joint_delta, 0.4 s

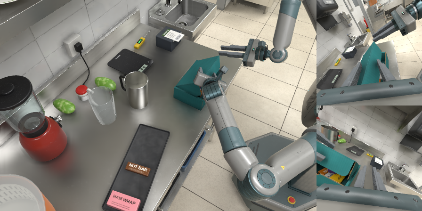R joints 140 4 -124 136 -129 88 124, 587 -30 160, 96 -7 -27, 2 -96 30, 23. L joints 102 61 -88 112 -55 41 -47, 611 143 150, 30 -83 -46, -94 -17 -29, 59. Torso joints 546. Base. Camera 460 981 968, 27 -55 -79, -91 -42 -1

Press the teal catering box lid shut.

R508572435432470348218505 L459538497564439402448503 B500500500
